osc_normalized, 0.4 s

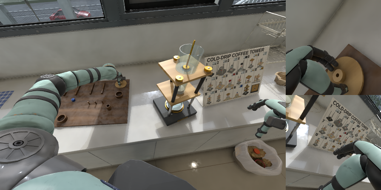R 398 -226 1054, 0 0 -100, 100 0 0, 81, tips 13 -10 103, 18 89 104, 3 90 105. L 607 433 817, -1 -1 -100, -94 -34 1, 38, tips 12 -14 104, 20 -65 106, 5 -64 105. Base. Head 22 45. Camera 123 31 1384, 58 27 -77, 37 -93 -4

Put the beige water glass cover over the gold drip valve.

[-0.001, -0.002, 0.000, 0.000, 0.000, 0.000, -1.00, 0.000, 0.000, 0.000, 0.000, 0.000, 0.000, 0.000, 0.000, 0.000, 0.002, -0.002, -0.026, 0.000, 0.000, 0.000, 0.10, -0.001, -0.014, 0.000, -0.001, 0.019, 0.000, 0.000, 0.016, 0.000, 0.000, 0.000, 0.000, 0.000, 0.000]
